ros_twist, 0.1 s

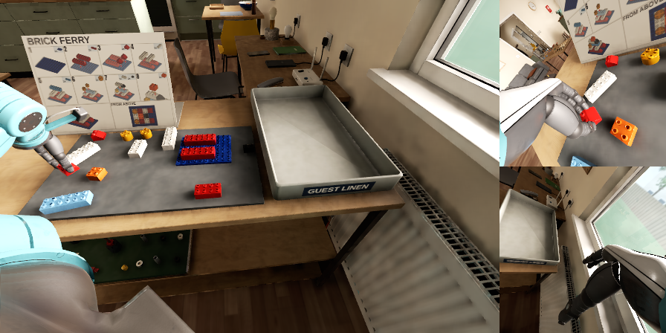R 465 -115 350, 0 0 -100, 100 0 0, 96, tips 15 -12 123, 21 106 124, 4 106 125. L 232 641 63, 0 0 -100, 4 -100 0, 26, tips 16 -25 124, 21 -65 125, 4 -66 125. Base. Camera 196 46 427, 58 40 -71, 56 -83 0

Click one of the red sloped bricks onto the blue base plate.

right_twist: {linear: {x: 0.000, y: 0.000, z: 0.000}, angular: {x: 0.00, y: 0.00, z: 0.00}}
right_gripper: {position: 0.096}
right_thumb: {thumb_x: 0.000, thumb_y: 0.000, thumb_z: 0.000}
right_index: {index_x: 0.000, index_y: 0.000, index_z: 0.000}
right_middle: {middle_x: 0.000, middle_y: 0.000, middle_z: 0.000}
left_twist: {linear: {x: 0.153, y: -0.144, z: 0.042}, angular: {x: -0.06, y: -0.05, z: -0.52}}
left_gripper: {position: 0.011}
left_thumb: {thumb_x: 0.000, thumb_y: 0.000, thumb_z: 0.000}
left_index: {index_x: 0.000, index_y: 0.000, index_z: 0.000}
left_middle: {middle_x: 0.000, middle_y: 0.000, middle_z: 0.000}
cmd_vel: {linear: {x: 0.000, y: 0.000}, angular: {z: 0.00}}
